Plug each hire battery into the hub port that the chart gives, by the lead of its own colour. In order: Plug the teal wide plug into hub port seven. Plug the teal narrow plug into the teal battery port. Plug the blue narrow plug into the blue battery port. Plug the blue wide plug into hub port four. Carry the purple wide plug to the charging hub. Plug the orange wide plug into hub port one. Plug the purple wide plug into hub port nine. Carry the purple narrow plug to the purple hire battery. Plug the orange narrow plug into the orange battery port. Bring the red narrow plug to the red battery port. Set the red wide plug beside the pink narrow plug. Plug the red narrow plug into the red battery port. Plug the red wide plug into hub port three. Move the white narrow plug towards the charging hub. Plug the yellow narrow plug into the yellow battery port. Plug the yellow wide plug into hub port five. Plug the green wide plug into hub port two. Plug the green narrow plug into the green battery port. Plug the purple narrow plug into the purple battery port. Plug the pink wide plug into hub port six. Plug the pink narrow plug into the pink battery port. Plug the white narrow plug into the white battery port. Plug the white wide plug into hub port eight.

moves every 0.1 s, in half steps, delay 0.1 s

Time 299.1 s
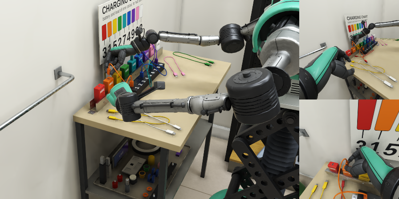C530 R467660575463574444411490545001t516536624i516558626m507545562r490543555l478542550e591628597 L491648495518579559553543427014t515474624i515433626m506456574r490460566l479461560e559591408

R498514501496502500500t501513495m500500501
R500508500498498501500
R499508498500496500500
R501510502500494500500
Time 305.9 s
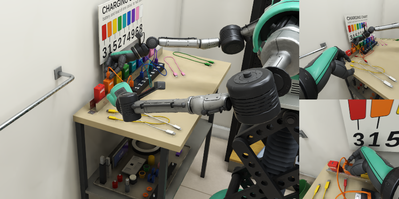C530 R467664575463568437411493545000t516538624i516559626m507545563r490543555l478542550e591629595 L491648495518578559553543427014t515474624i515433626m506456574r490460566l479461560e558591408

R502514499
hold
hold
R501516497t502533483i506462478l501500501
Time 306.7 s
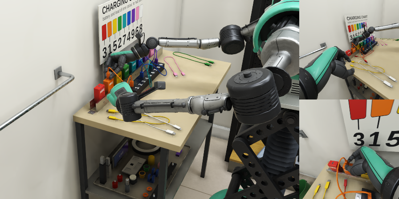C530 R467664575463568437411493545000t516538624i516559626m507545563r490543555l478542551e591629595 L491648495518578559553543427014t515474624i515433626m506456574r490460566l479461560e559591408

R503520497
R504520498
R503520501
Rt502534481
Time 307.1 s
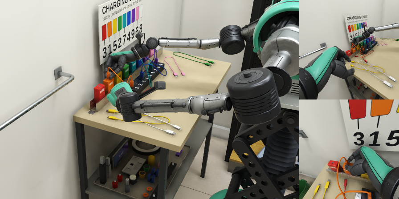C530 R467665575463568437411493545000t516539623i517559626m507545563r490543555l478542551e591629595 L491648495518579559553543427014t515474624i515433626m506456574r490460566l479461560e558591408

hold
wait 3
R502520499
R501522497
R503522501
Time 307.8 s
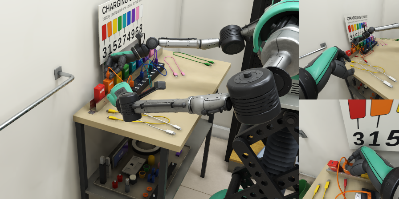C530 R467665575463568436411493545000t517539623i517559626m507545563r490543555l478542551e591629595 L491648495518579559553543427014t515474624i515433626m506456574r490460566l479461560e558591408

R504524505t500534482
R504524500
R505524496
hold
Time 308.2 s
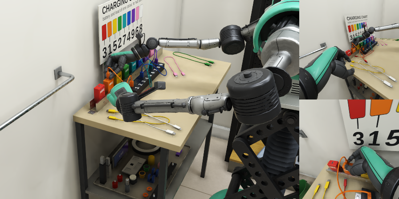C530 R467665575463568436411493545000t517539623i516560626m507545563r490543555l478542551e591629595 L491648495518578559553543427014t515474624i515433626m506456574r490460566l479461560e559591408

R504524500
hold
hold
hold
hold
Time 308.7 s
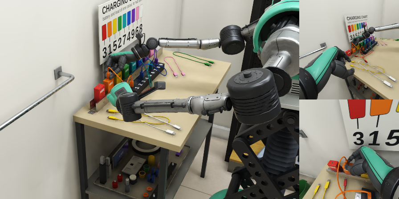C530 R467665575463567436411493545000t517539623i516560626m507545563r490543555l478542551e591629595 L491648495518578559553543427014t515474624i515433626m506456574r490460566l479461560e558591408

Rt498533482i507459475
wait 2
R504524498
R503526497
R504526500
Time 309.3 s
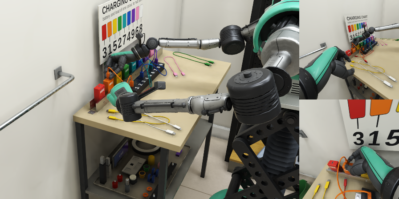C530 R467665575462567436411493545000t517539623i517560626m507545563r490543555l478542551e591629595 L491648495518579559553543427014t515474624i515433626m506456574r490460566l479461560e559591408

R504526505t503535480i507460476
R504526500
R507526495
R505526498
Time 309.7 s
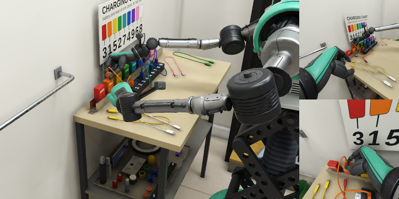C530 R467665575462567436411493545000t518539623i517560626m507545563r490543555l478542551e591629595 L491648495518578559553543427014t515474624i515433626m506456574r490460566l479461560e559591408

R505526502
R503526501
R501526497
hold
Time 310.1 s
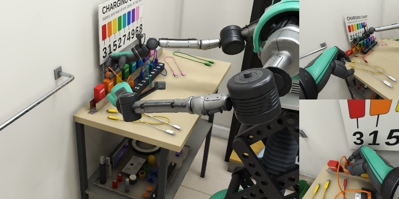C530 R467665575462567436411492545000t518540623i517560626m507545563r490543555l478542551e591629595 L491648495518578559553543427014t515474624i515433626m506456574r490460566l479461560e559591408

R504526498
R506526499
hold
hold
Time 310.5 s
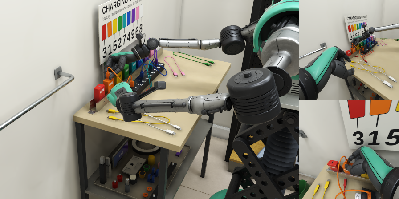C530 R467665575462567437411492545000t518540623i517560626m507545563r490543555l478542551e591629595 L491648495518578559553543427014t515474624i515433626m506456574r490460566l479461560e559591408

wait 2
R503512501
R501500502e498492510
R501494502
R501490502
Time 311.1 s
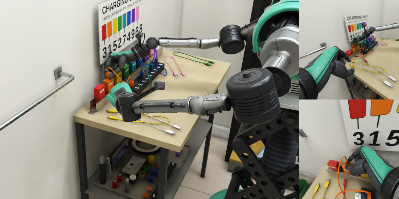C530 R467665575464568437411494545000t517540623i516560626m507545563r490543555l478542551e591629596 L491648495518578559553543427014t515474624i515433626m506456574r490460566l479461560e559591408

hold
hold
hold
Rt506535481
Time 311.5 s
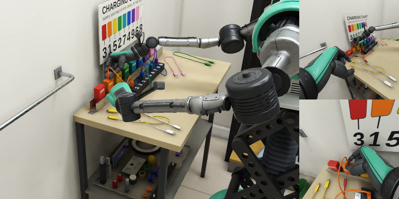C530 R467664575464569437411494545000t515540623i516560626m507545563r490543555l478542551e591628596 L491648495518578559553543427014t515474624i515433626m506456574r490460566l479461560e559591408

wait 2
Rt503519492i504478491
R503494501t500500499i500500501
Rt499500500i498501500
Rt499499499i495502499
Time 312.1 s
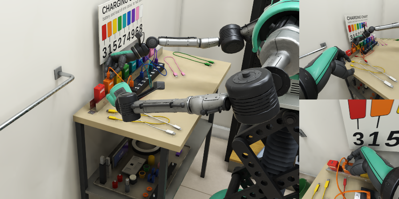C530 R467665575464569437411494545000t516538624i522561627m507545563r490543555l478542551e591628596 L491648495518578559553543427014t515474624i515433626m506456574r490460566l479461560e558591408

Rt500499500i498501499
Rt501498499i499502499
Rt500492500i498505499m500499504r500499504l501498502
Rt500493501i499504500m500499507l501497503
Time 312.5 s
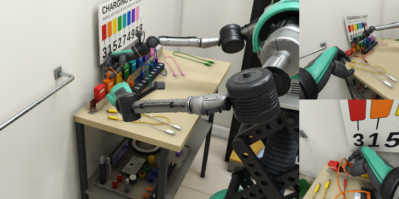C530 R467664575464568437411494545003t515536623i516564626m507545563r490543555l478542551e591628597 L491648495518578559553543427014t515474624i515433626m506456574r490460566l479461560e559591408

Ri499501500m500500505r500498507l500498505
Rt500498501m500500502r500499503
Rm500500502r500500502l500500502
Rt500499500r500500502l501500502
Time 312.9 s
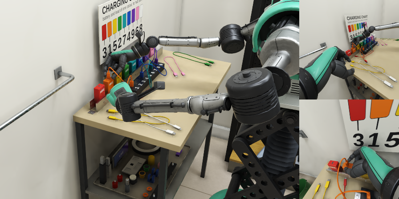C530 R467664575464568437411494545011t515529624i515567626m507544569r490541562l478539556e591628597 L491648495518578559553543427014t515474624i515433626m506456574r490460566l479461560e558591408

R503496501i500499500m500500502
R504490505m499500502r500500502
R506482508m499500502r500500502l500500502
R510474513m500500502
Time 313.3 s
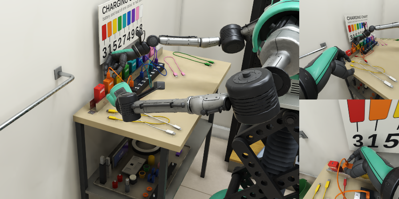C530 R468662576464568437411494545012t515528624i515566626m506543571r490541564l479539558e592628597 L491648495518578559553543427014t515474624i515433626m506456574r490460566l479461560e558591408

R514462518m500500502
R519450524m500500502r500499501
R525440526
R533434529
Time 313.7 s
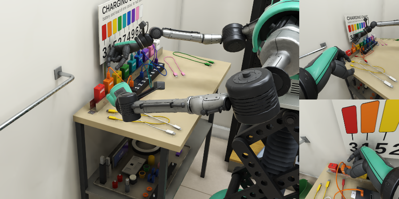C530 R471653580464569437411494545012t515528624i515566626m506543573r490540566l478539559e594629601 L491648495518578559553543427014t515474624i515433626m506456574r490460566l479461560e558591408

R545442522503498501500
R558458507503496503500
R575482491503492503500
R589500478504490505500
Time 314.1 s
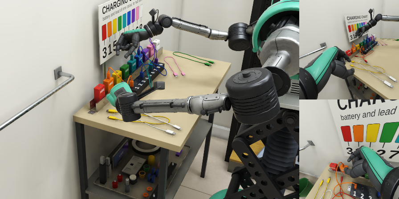C530 R482643583463569438410492543012t515528624i515566626m506543574r490540566l478539559e602630609 L491648495518578559553543427014t515474624i515433626m506456574r490460566l479461560e558591408

R598510470505490507500
R602514468505488507500
R599514467507488506500
R596514469507488506500
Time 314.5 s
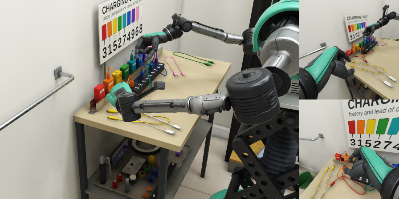C530 R502645577465571439408486536012t515528624i515566626m506543574r490540566l478539559e620637614 L491648495518578559553543427014t515474624i515433626m506456574r490460566l479461560e558591408

R584510472504490505500e575500522
R561508480502492504500
R536506488501496502500
R515504495
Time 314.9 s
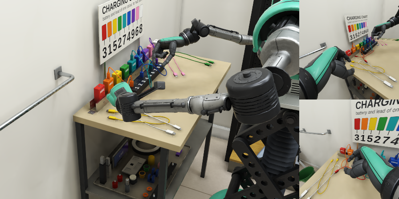C530 R518647572466572439407481531012t515528624i515566626m506543574r490540566l478539559e635637618 L491648495518578559553543427014t515474624i515433626m506456574r490460566l479461560e558591408

R504500498500498500500
hold
hold
R500500500
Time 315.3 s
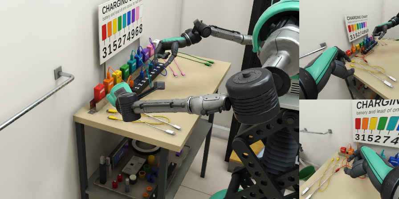C530 R519647572466572439406481530012t515528624i515566626m506543574r490540566l478539559e637637618 L491648495518579559553543427014t515474624i515433626m506456574r490460566l479461560e558591408

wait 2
R486498502500502500500t500498500i500501499
R469496505501502497500
R442494508503504497500i500501500
R420494511502506495500
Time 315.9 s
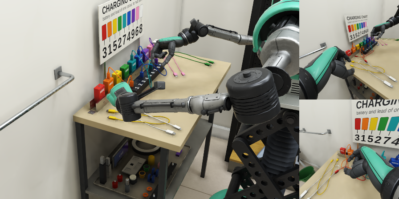C530 R516647572466572439407482531013t515527624i515566625m506543574r490540566l478539559e634637618 L491648495518579559553543427014t515474624i515433626m506456574r490460566l479461560e559591408

R404494514502508495500
R398494517503508492500
R394492518505508491500
R396492517504508494500
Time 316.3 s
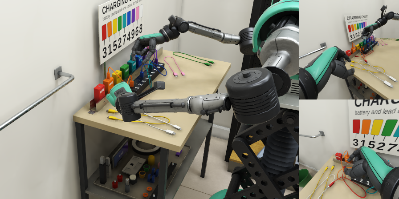C530 R494646576467575442407487535014t515526624i515567626m506543574r490540566l478539559e616636613 L491648495518579559553543427014t515474624i515433626m506456574r490460566l479461560e558591408

R400496516504508494500
R408502514504508494500
R431512511503508497500
R456522509503506497500
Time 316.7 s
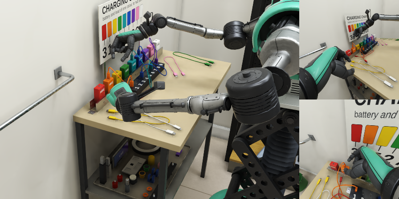C530 R474645579468578445408490539014t515526624i515567626m506543574r490540566l478539559e596627606 L491648495518579559553543427014t515474624i515433626m506456574r490460566l479461560e559591408

R481526506
R495520502
R500512500
hold
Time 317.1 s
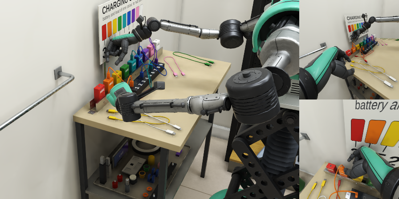C530 R470650580469578447409491541014t515526624i515567626m506543574r490540566l478539559e591625602 L491648495518579559553543427014t515474624i515433626m506456574r490460566l479461560e558591408

hold
R501500502
R501500502
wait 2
R498506496
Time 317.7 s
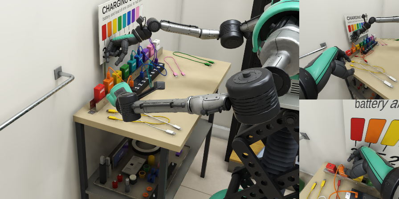C530 R470650580468578447409491541014t515526624i515567626m506543574r490540566l478539559e591625602 L491648495518579559553543427014t515474624i515433626m506456574r490460566l479461560e558591408

R497516493
R494526487
R494532485
R494532485
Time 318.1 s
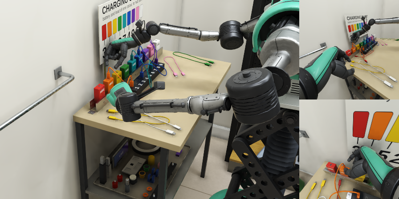C530 R469654578468578447409491541014t515526624i515567626m506543574r490540566l478539559e591626600 L491648495518579559553543427014t515474624i515433626m506456574r490460566l479461560e558591408

R494528487
R493522490
R494516492
R495510493
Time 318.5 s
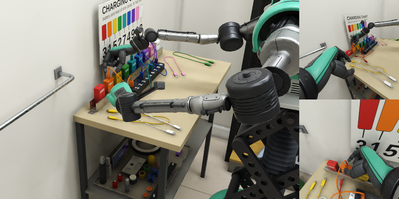C530 R467660576468578447409491541014t515526624i515567626m506543574r490540566l478539559e590626597 L491648495518579559553543427014t515474624i515433626m506456574r490460566l479461560e558591408

R498506495
hold
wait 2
Rt500505500i500495500
hold
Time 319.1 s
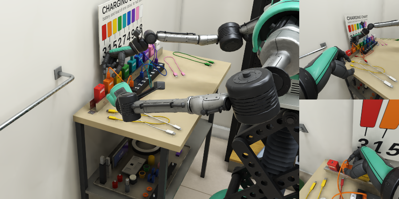C530 R467661575468578447409491541014t515526624i515567626m506543574r490540566l478539559e589626596 L491648495518579559553543427014t515474624i515433626m506456574r490460566l479461560e558591408

Ri500494500
Rt500504500i500494500
Ri501494500
Rt500504500i500499499
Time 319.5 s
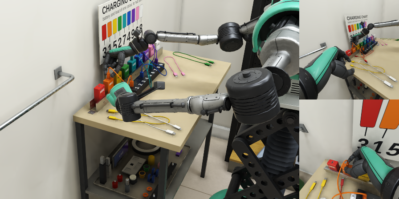C530 R467661575468578447409491541006t515531624i515561626m506543574r490540566l478539559e589626596 L491648495518579559553543427014t515474624i515433626m506456574r490460566l479461560e558591408

Rt500504500i500500499
Rt500499500i500498499
Rt501510497i502485496m500500499r500500499l500500499
R500500500t503522491i505473489m500500497r500500497l501500497
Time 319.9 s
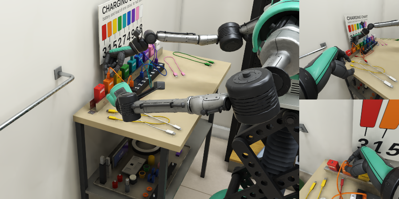C530 R467661575468578447409491541003t515534624i516560625m506543574r490540566l478539559e589626596 L491648495518578559553543427014t515474624i515433626m506456574r490460566l479461560e558591408

Rt504532485i507467483
Rm500500497r500500497l501501497
Rm500500497r500500497l501501498
Rm500500497r500500497l500500498
